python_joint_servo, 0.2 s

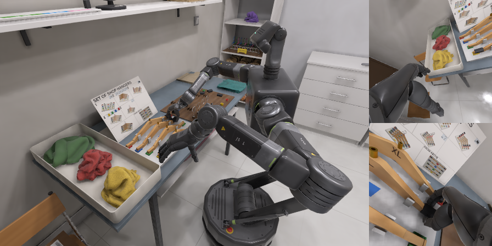R joints 88 45 -110 106 38 -71 102, 519 -228 44, 1 -1 -100, 92 -39 2, 36, tips 15 21 124, 23 72 125, 7 72 125, -10 39 65, -21 39 59. L joints 65 101 -41 131 86 -70 36, 356 382 294, 0 0 -100, -100 0 0, 96, tips 15 12 123, 21 -106 124, 4 -106 125, -13 -107 122, -28 -104 102. Torso joints 252. Base. Camera 250 896 806, 14 -81 -57, -99 -17 0
right.servo_j([1.533, 0.788, -1.917, 1.848, 0.657, -1.237, 1.774])
right.gripper.move(0.036)
right.move_thumb(0.015, 0.021, 0.124)
right.move_index(0.023, 0.072, 0.125)
right.move_middle(0.007, 0.072, 0.125)
right.move_ring(-0.010, 0.039, 0.065)
right.move_little(-0.021, 0.039, 0.059)
left.servo_j([1.132, 1.765, -0.720, 2.291, 1.509, -1.227, 0.627])
left.gripper.move(0.096)
left.move_thumb(0.015, 0.012, 0.123)
left.move_index(0.021, -0.106, 0.124)
left.move_middle(0.004, -0.106, 0.125)
left.move_ring(-0.013, -0.107, 0.122)
left.move_little(-0.028, -0.104, 0.102)
torso.move(0.252)
base.move(0.000, 0.000, 0.000)

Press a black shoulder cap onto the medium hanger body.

right.servo_j([1.542, 0.793, -1.912, 1.857, 0.667, -1.245, 1.767])
right.move_ring(-0.010, 0.040, 0.065)
right.move_little(-0.022, 0.039, 0.059)
